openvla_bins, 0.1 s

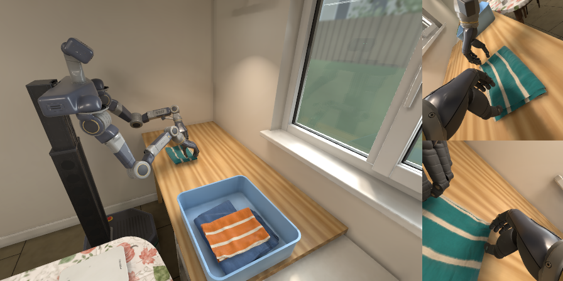R -140 99 1321, 1 88 47, 91 -21 36, 35, tips 15 21 124, 21 72 125, 4 72 125, -13 73 121, -28 75 109. L -231 4 1462, 1 90 44, -45 -39 80, 50, tips 15 -14 124, 21 -79 126, 4 -79 125, -13 -80 122, -27 -82 109. Base. Camera 1542, 0 -89 -46

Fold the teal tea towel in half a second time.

128 128 128 128 128 128 95 128 128 128 128 128 128 128 128 128 128 128 128 128 128 128 127 128 128 128 128 128 133 128 128 128 128 128 128 128 128 128 128 128 128 128 128 128 128 128 128
